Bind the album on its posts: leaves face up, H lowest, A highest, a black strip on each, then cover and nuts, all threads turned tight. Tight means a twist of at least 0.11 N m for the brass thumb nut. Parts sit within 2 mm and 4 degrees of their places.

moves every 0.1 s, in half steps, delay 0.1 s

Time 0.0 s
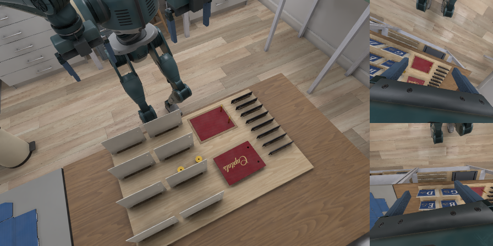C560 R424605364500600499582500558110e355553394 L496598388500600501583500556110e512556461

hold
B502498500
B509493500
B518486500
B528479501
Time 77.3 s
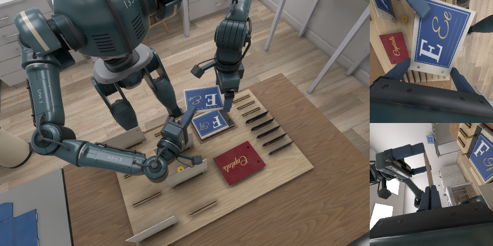C560 R496625338548501588500600499003e399617311 L519629348499600498490501600100e540562421

hold
L500500500500500500494
hold
L500500500
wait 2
R500500500500500500523
hold
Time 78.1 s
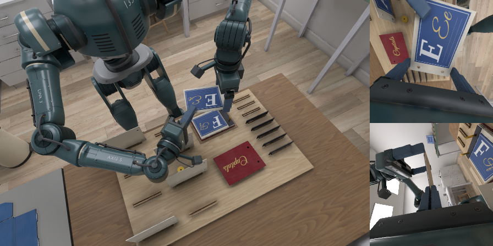C560 R496625338548501588500600499003e399617311 L519629348499600498490501600100e540562421

hold
hold
hold
hold
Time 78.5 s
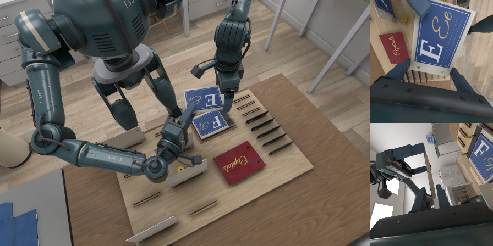C560 R496625338548501588500600499026e399617311 L519629348499600499490501599100e540562421

R497500493
R489500480
R477500463
R464500446496500499500
R446500448482498495500 L500500500500498500500
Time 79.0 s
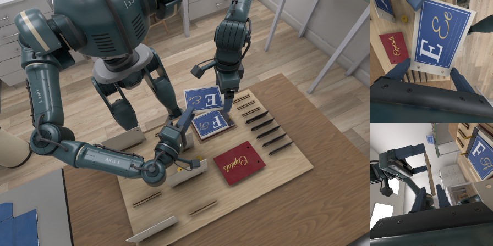C560 R493626333548501588500600499026e396616310 L519629348499600499490501599100e540562421

R426498466459494489500e438458477 L501500503500494500500
R405498483439490483500e409442477 L501504506500488500500e496492502
R389498489423486478500 L499512509501484498500
R379502490417486477500 L498528511503480499500
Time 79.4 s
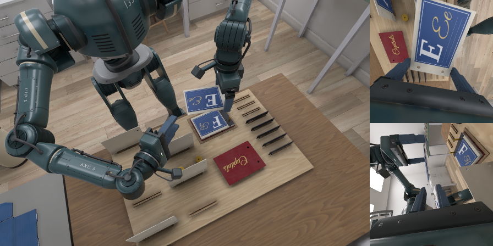C560 R477625327545526585510594467026e379606305 L519629349500600499484501599100e540561422

R374500489414486477500 L500546510500478500500
R374500489414486477500 L500560510500476500500
R377498488412484476500 L500568510500478500500
R377502488414484477500 L500570507501482498500
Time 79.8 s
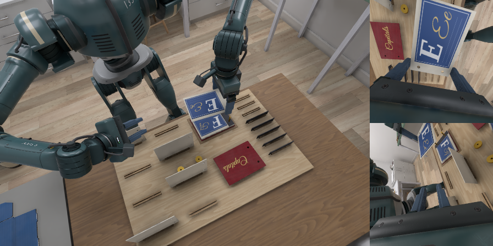C560 R454625325546561565526560425026e357598308 L519638351500600499471501596100e541564421

R374504489418486478500 L501572506500486500500e503522488
R380516491433488481500 L499566504500492500500
R392536491455492488500 L501556503500496500500
R417554494477496494500 L500542500
